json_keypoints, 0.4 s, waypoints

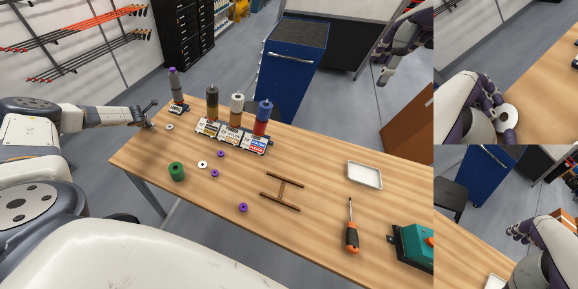R 610 -135 455, 0 0 -100, 100 0 0, 96, tips 15 -12 123, 21 106 124, 4 106 125, -13 107 122, -28 104 102. L 564 623 -3, 28 -13 -95, -41 -91 0, 21, tips 16 -21 107, 17 -72 108, 6 -44 75, -10 -40 66, -21 -39 60. Base. Head 25 51. Camera 119 32 645, 57 27 -78, 43 -90 0
{"right": {"points": [610.4, -134.5, 575.2, 552.4, -134.5, 455.2, 668.4, -134.6, 455.2], "thumb": [14.9, -12.0, 123.1], "index": [21.1, 105.6, 124.2], "middle": [3.9, 106.3, 125.3], "ring": [-12.6, 106.7, 121.6], "little": [-28.2, 104.4, 102.2]}, "left": {"points": [530.2, 638.8, 111.3, 555.4, 604.4, -2.7, 572.3, 642.1, -2.8], "thumb": [16.5, -21.4, 106.7], "index": [16.6, -71.8, 107.8], "middle": [6.1, -43.7, 74.6], "ring": [-9.8, -40.5, 66.1], "little": [-21.0, -39.1, 59.8]}, "base": [0.0, 0.0, 0.000], "head": [0.441, 0.888]}

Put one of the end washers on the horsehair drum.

{"right": {"points": [610.3, -134.4, 575.2, 552.4, -134.4, 455.2, 668.4, -134.5, 455.2]}, "left": {"points": [530.2, 638.9, 111.3, 556.4, 606.5, -2.7, 571.5, 640.2, -2.8], "thumb": [16.7, -24.4, 105.7], "index": [17.2, -66.0, 105.9], "middle": [6.1, -43.7, 71.6], "ring": [-9.8, -40.5, 63.6], "little": [-21.1, -39.1, 57.8]}}
